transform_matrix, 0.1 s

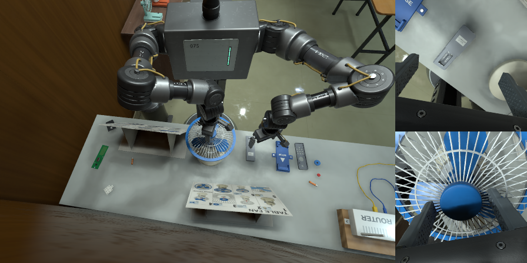R 381 4 290, 0 0 -100, 96 -28 0, 72. L 400 250 233, 1 0 -100, 40 -92 1, 110. Base. Camera 762 -4 1095, -43 -6 -90, -3 100 -5
right matrix: 0.278 0.960 -0.001 0.381 0.960 -0.278 0.000 0.004 0.000 -0.001 -1.000 0.290; gripper: 0.072
left matrix: 0.916 0.400 0.010 0.400 0.400 -0.916 -0.001 0.250 0.009 0.005 -1.000 0.233; gripper: 0.110
base: 0.000 0.000 0.000

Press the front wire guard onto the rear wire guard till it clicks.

right matrix: 0.278 0.960 -0.001 0.382 0.960 -0.278 0.000 0.000 0.000 -0.001 -1.000 0.312; gripper: 0.110
left matrix: 0.916 0.401 0.010 0.400 0.401 -0.916 -0.001 0.250 0.008 0.004 -1.000 0.233
